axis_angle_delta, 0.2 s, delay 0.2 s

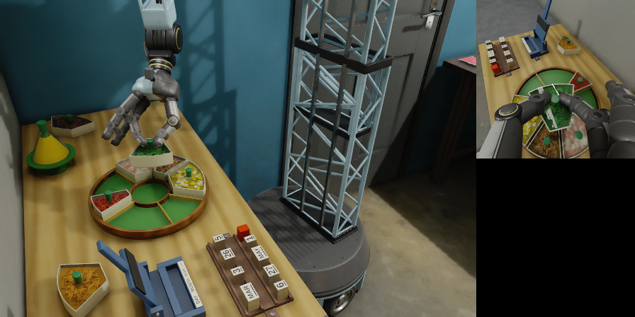R 653 71 991, 49 54 -69, 74 -67 0, 10, tips 0 -19 175, 30 99 175, 0 15 177, -30 100 175. Camera 983 915 1525, -48 -68 -56, -82 58 0

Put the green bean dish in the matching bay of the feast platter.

position: -0.4 4.8 -1.7; rotation: 0.01 0.01 1.00 27.1; gripper: 0.0; thumb: 0.0 1.9 -0.9; index: 0.0 0.0 0.0; middle: 0.0 -3.1 -1.6; ring: 0.0 0.0 0.0
